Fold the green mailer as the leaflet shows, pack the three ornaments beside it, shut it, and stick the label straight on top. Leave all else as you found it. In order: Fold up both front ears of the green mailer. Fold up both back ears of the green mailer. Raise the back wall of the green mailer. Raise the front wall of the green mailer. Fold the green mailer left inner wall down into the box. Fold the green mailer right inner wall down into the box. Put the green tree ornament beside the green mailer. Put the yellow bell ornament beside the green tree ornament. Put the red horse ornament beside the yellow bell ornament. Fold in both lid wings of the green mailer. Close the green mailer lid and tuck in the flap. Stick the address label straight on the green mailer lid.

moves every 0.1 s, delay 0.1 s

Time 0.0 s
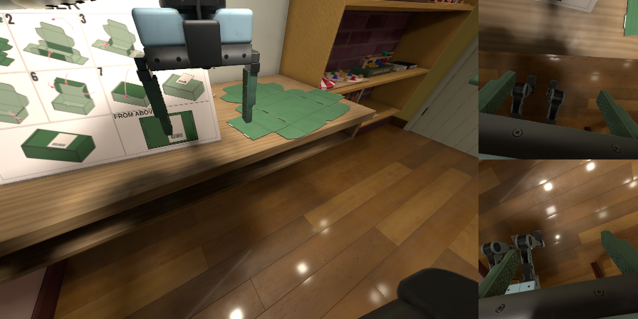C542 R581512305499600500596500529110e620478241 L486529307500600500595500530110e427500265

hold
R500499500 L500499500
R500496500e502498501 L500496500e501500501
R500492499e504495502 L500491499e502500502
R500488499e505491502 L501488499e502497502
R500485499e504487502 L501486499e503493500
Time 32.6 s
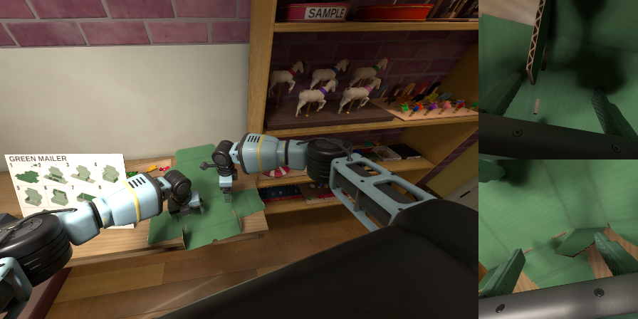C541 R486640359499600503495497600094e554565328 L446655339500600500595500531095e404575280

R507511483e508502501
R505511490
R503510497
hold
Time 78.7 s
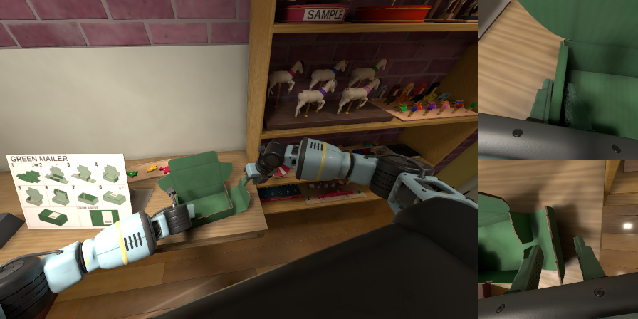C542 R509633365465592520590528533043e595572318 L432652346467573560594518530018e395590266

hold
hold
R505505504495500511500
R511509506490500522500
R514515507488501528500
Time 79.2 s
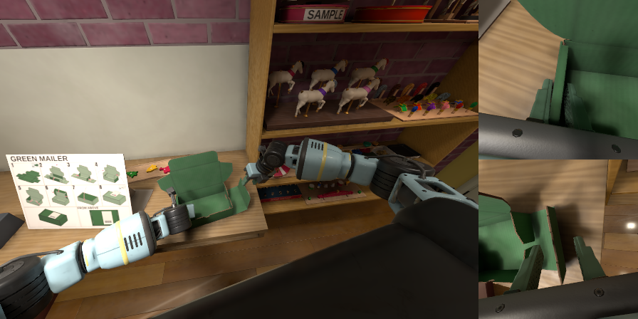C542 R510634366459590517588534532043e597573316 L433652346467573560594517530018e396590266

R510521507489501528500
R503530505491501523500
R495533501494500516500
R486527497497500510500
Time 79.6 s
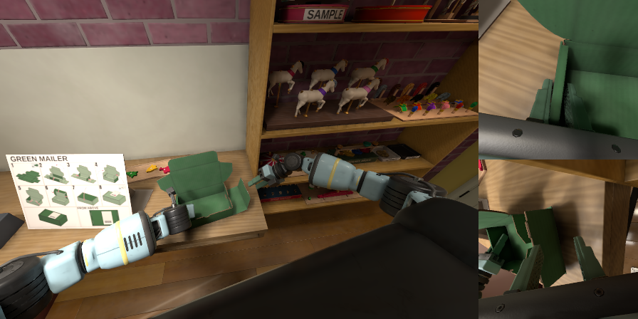C542 R514643368428569506569569523043e601583309 L432652346467573560594518530018e395590265

R481517495499500505500
R478509494499500502500
R477504493
R476502492e492500504
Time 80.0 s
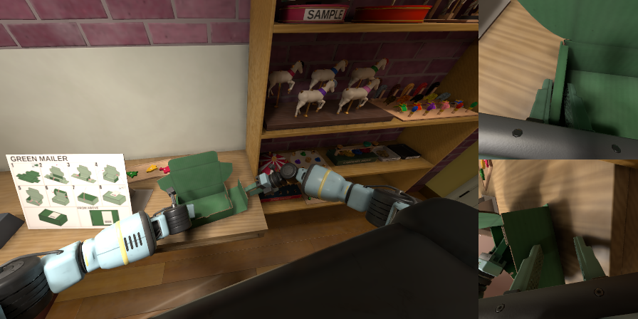C542 R507651365421562504561576521043e595591307 L432652346467573560594518530018e395590266

R477501493e492499505
R484501496e494499503
R491499498
R491494498 L500514501
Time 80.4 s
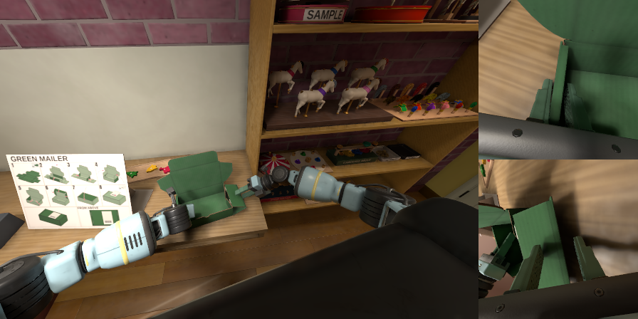C542 R499651363422562504561576521042e592591309 L432652347467573560594518530018e395590266

R490489498500500498500
R489485498502500496500
R489486498502500494500
R492492500501500496500
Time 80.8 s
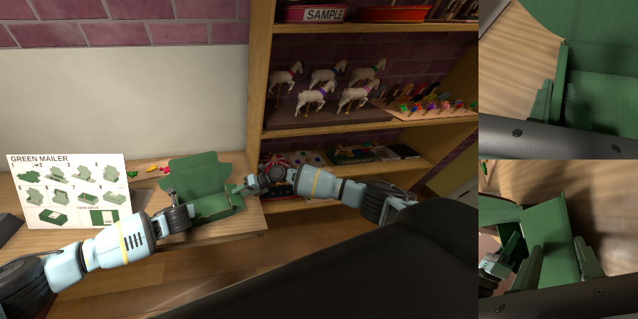C542 R495646361423564504563574521043e592588311 L432652347467573560594518530018e395590266

R497497501
hold
hold
R494498501505503496500
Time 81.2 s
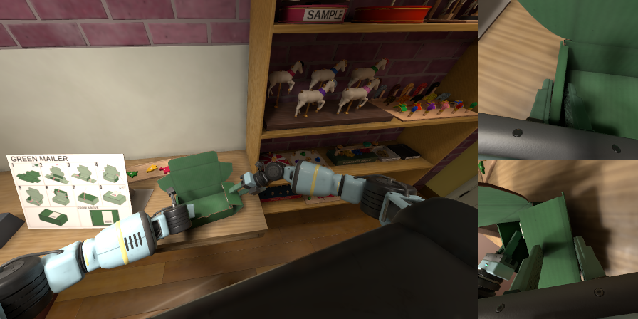C542 R494644360426567505566572522043e592586312 L432652346467573560594517530018e395590266

R488496500510506491500e498480512
R484495500512507490500e493481514
R484498500513506489500
R484500500514505489500
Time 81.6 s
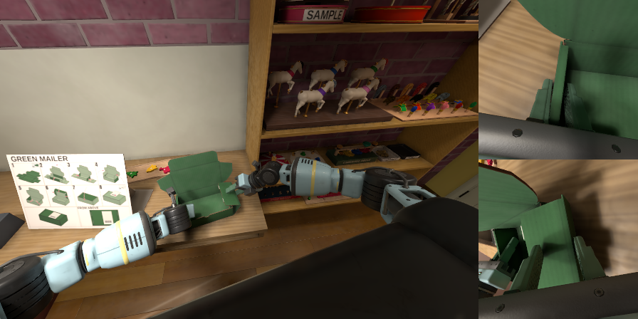C542 R490642360434573518575562525043e591580316 L432652347467573560594518530018e395590266

R484503502516505486500
R484508504518506481500
R486512506520505477500e458510507
R490517509520504475500e455508506
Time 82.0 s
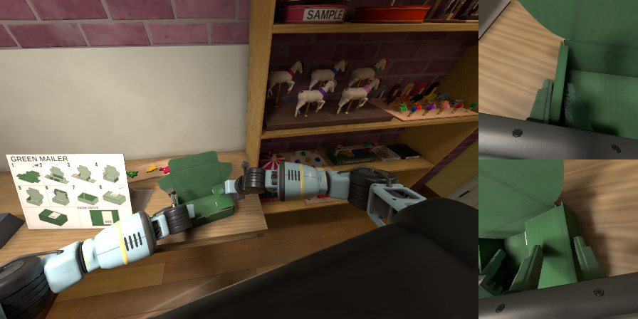C542 R483642360453579540588536531043e581583318 L432652347467573560594518530018e395590266

R494519512518502478500e459508503
R496522512513501483500e468509500
R500520510511500484500e473507499
R506514506511500480500e475503499
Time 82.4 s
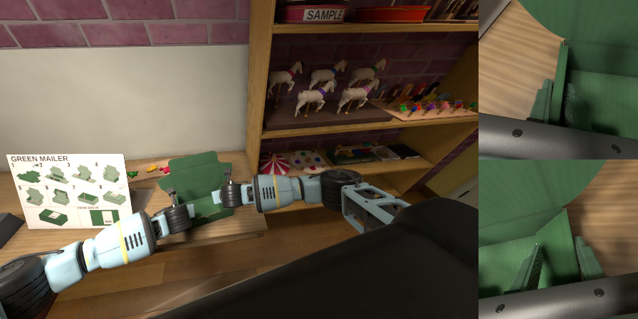C541 R481649363480576561595499533043e565586320 L432652347467573560594518530018e395590266

R507507503509500482500
R504505501504500490500
R502504501
hold
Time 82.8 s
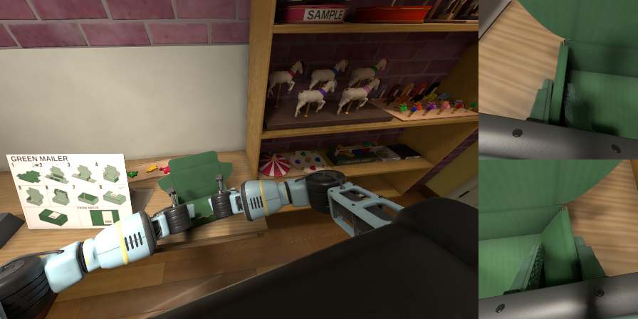C542 R483651364496571571591474531043e557587320 L432652347467573560594518530018e395590266

hold
R501503500500500500490
R501503500500500500490
R501503500499500499460
R499504500499500499490
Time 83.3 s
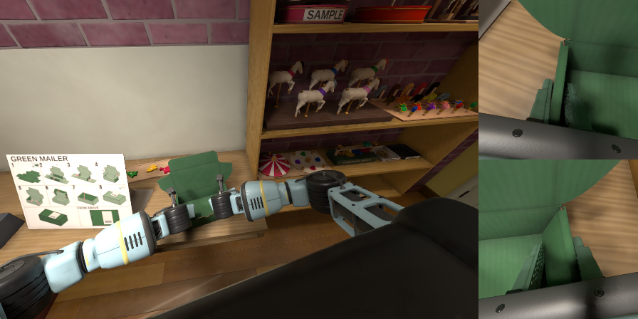C542 R483651365495570571592475531034e558587320 L432652347467573560594518530018e395590266

R497505499499500498490
R497505499500501497471
R496505499
L501514501501500502500
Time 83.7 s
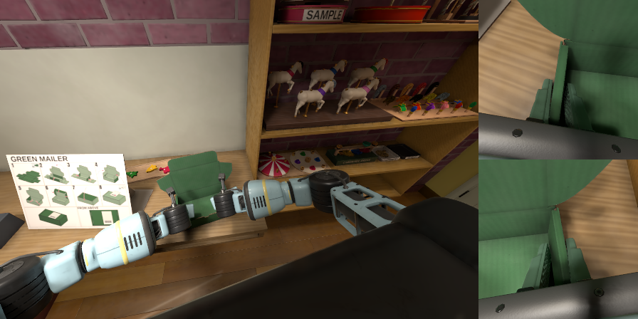C541 R485651365494571571592476532018e559586320 L432652347467573560594517530018e394590266

hold
R494506498499501499500
R495505498498501500500
R496505499498501500500
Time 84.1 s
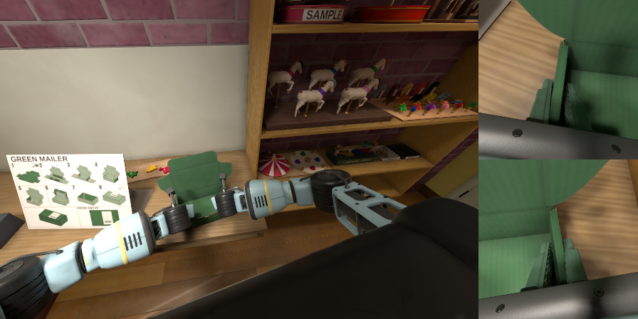C542 R484651365492571570592478532016e560586320 L432652347467573560594518530018e394590266

R497505499499501500500
R497505499499501500500
R498505499499501500500
R498505500499501500500
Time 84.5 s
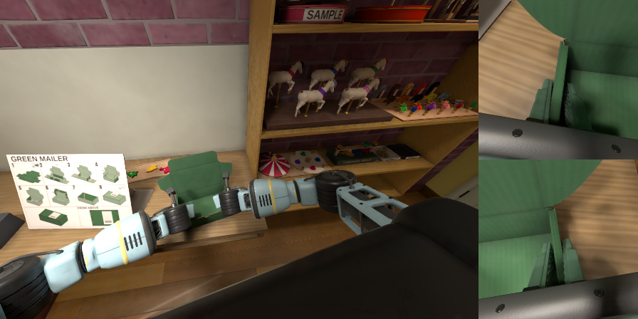C542 R485650365487572568593485533013e564587320 L432652347467573560594518530018e395590266

R498505500499501499500
hold
hold
R502510501501502495508
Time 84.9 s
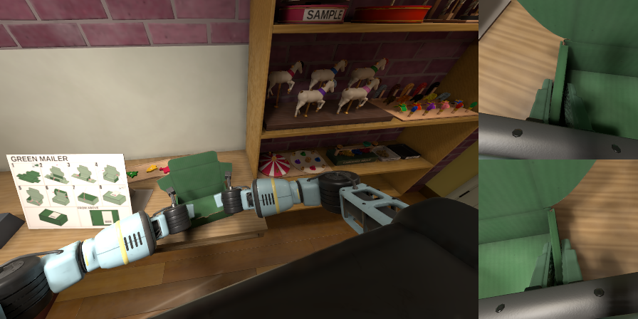C542 R484650365484573567594490534011e566587320 L432652347467573560594518530018e395590266

R504515502501502494500
R506521503501502493500
R507527503501501494508
R507528503
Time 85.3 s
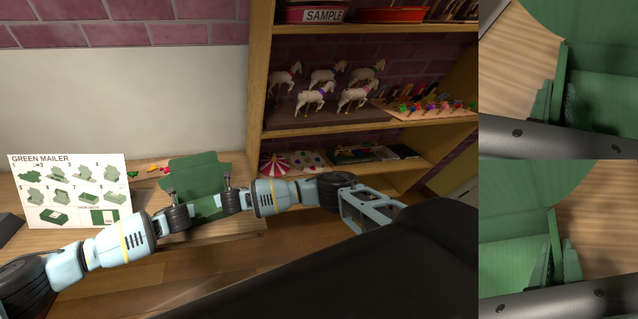C541 R485651366486572568593487533014e564587320 L432652347467573560594518530018e395590267

R507524503499501495508
R507523503498501495508
R506520503500501497508
R506519503e496504499
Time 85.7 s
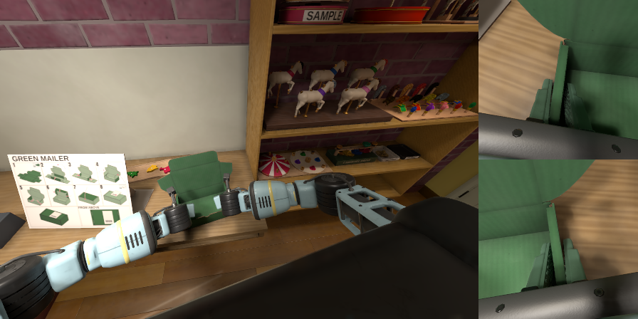C541 R485653366488572568593485533016e563588320 L432652347467573560594518530018e396590267

R506519503500501497508
hold
hold
hold
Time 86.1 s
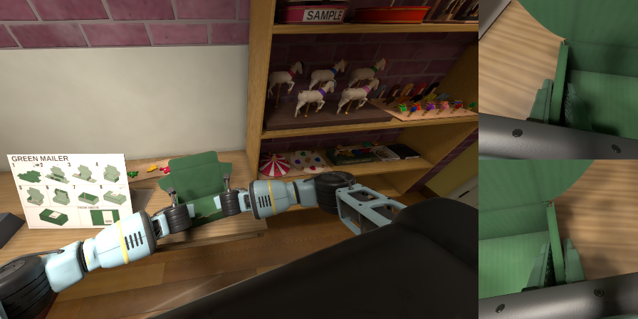C541 R485653366488573568593485533016e563587320 L432652347467573560594518530018e395590266

hold
R506519503501501497521 L500514501501500502518
hold
hold
hold
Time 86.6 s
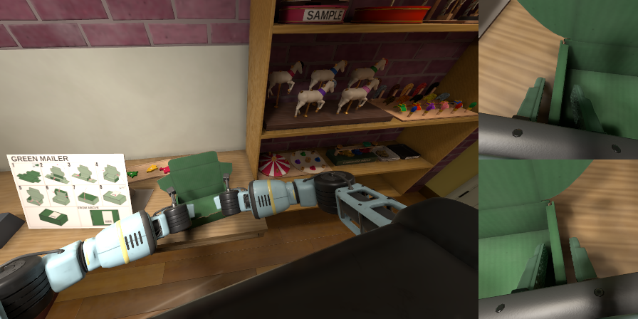C541 R485654365489574567593484533036e563587320 L432653347467574559594518530036e395590266

R504513503 L501511502
R502506503 L502509502
R499498501502501502500 L503504502
R495488498498501505500 L504498503503499500500
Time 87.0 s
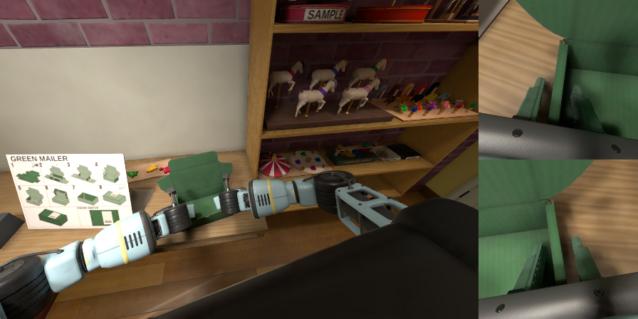C542 R486653364490575566593483533036e563587319 L433652346467574558594518529036e396590265

R496473494490502505500 L504490502502498496500
R501459489480502503500e511472511 L503480499500497492500
R511452484476501502500e518466512 L502472493494497488500
R523451481481500500500 L503467488486498486500e484477501
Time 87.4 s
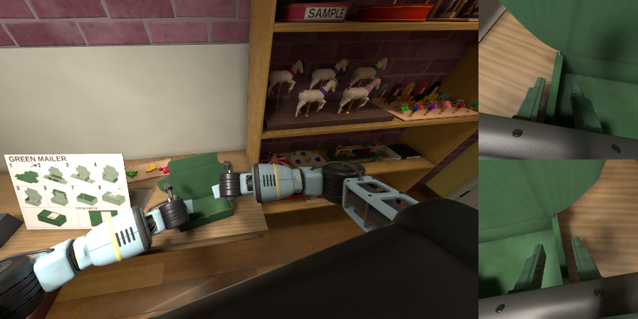C542 R485638361487585550594496532036e566581322 L434645345472577557594510532036e393588265

R534453481487500500500 L501466480484499487500e482477499
R540454482491499500500 L498468471487500489500e478482490
R542455481493499500500 L493475463490501492500e475487482
R541454481494499500500 L489478459493501494500e474488478
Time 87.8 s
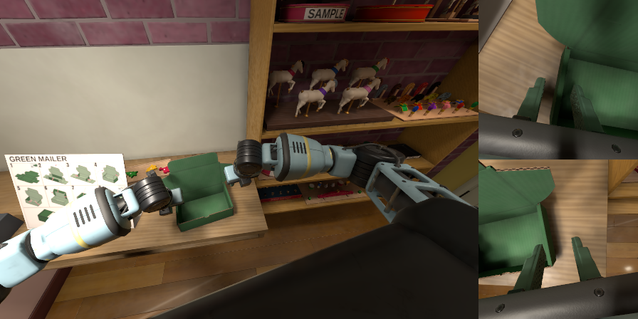C542 R499617353485593535594503533036e581568323 L433630336487590541595499532036e385579263

R541455482494499499500 L488479458494501495500
R542455483494499499500 L488479458495501496500
R542454483495500500500 L489479459495501496500
R542454482495500500500 L490481460495501496500
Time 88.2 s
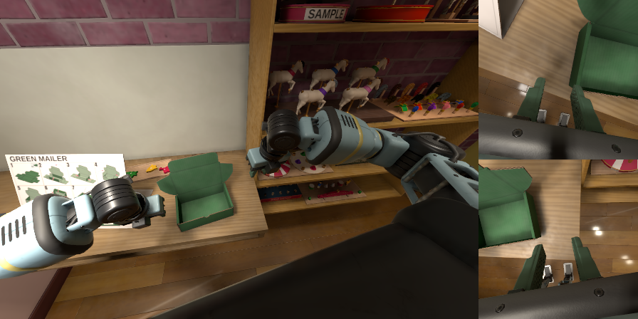C542 R517595345484595528594506534036e598557319 L428620318494594534595495530036e373574252

R537459484495499499500 L490483465495500497500
R530467487495499499500 L492487472496500497500
R520480492 L495493482
R509492497 L498498493
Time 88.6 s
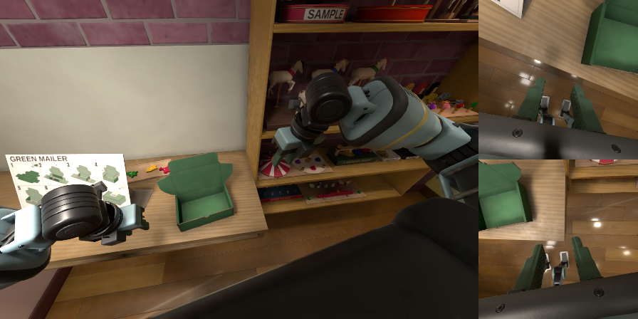C542 R531578339483596523594508534036e611549312 L424612305498596530595492530036e366569242

hold
R500501501499500500500
hold
L500501499
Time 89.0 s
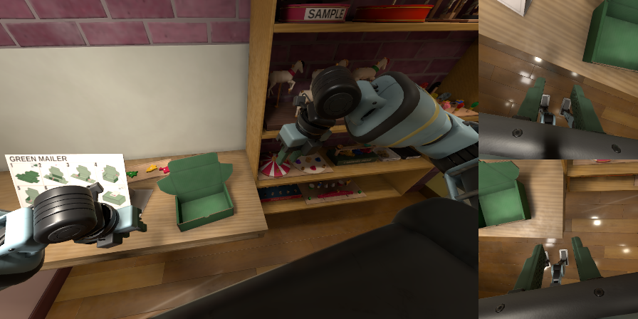C542 R532577338484596521593508535036e612548310 L424612304498596529595493530036e365569241

hold
R500502500
R501502499 L500502499
hold
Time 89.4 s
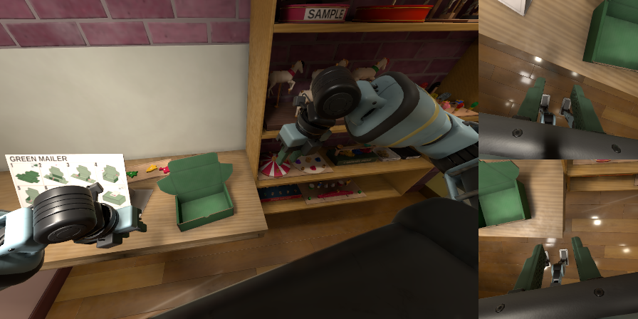C542 R532577338484596521593508535036e612548310 L424612303498596529595493530036e365569241

L500501499
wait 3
B501501500
B502504501
B504507502
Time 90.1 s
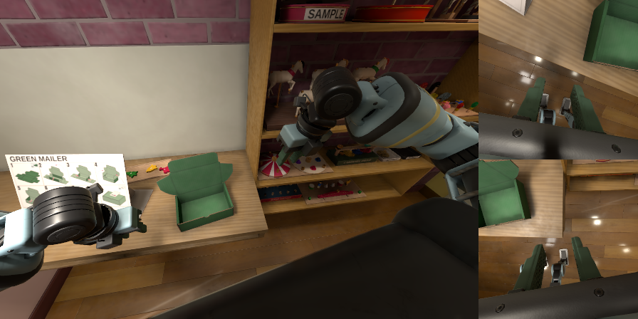C542 R532577338484596521593508535036e612548310 L424612303498596529595493530036e365569240

B507510503
B509513504
B510516505
B512519505
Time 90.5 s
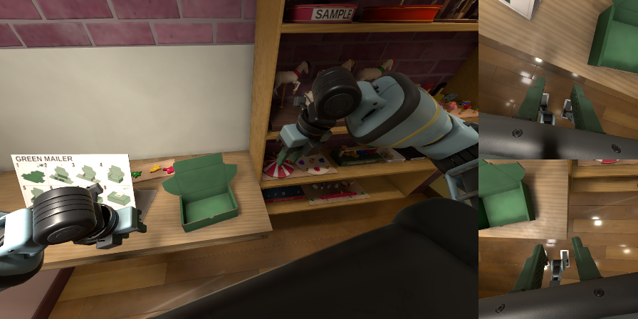C542 R532577338483596521593508535036e612548310 L424612303498596529595493530036e365569240

B514521506
B515523507
B517525508
B518528508
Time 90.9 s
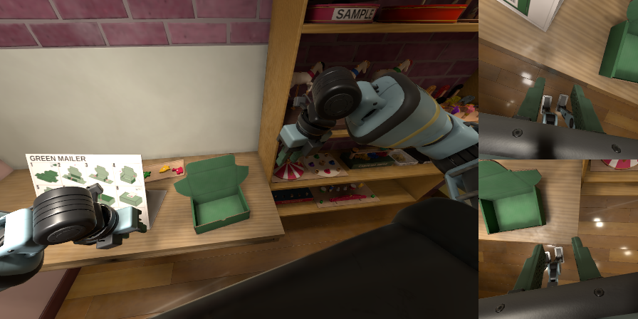C542 R532577338484596521593508535036e612548310 L424612303498596529595493530036e365569240

B519530509
B520532510
B522534510
B523535510
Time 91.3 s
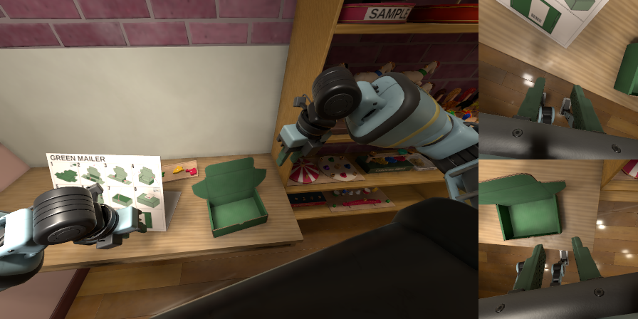C542 R532577338484596521593508535036e612548310 L424612303498596529595493530036e365569240

B524536511
B524537512
B524538512
R500500499 B525539512
